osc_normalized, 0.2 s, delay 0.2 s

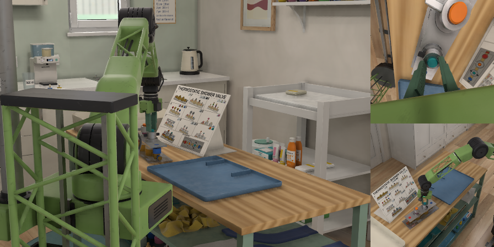R 1037 323 114, 0 0 -100, 98 -18 0, 29. Base. Camera -1102 -656 628, 91 35 -20, 36 -93 0

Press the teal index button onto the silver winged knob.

[-0.022, -0.008, 0.194, 0.000, 0.000, 0.000, 0.44, 0.000, 0.000, 0.000]
